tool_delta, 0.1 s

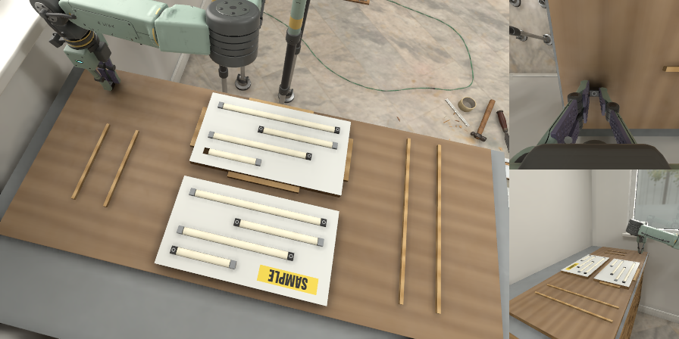R -375 692 532, 0 100 0, -23 0 -97, 16. Base. Camera 737, 3 93 37, 100 -3 0

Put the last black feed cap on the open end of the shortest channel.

R509503481500500500484 B500500500
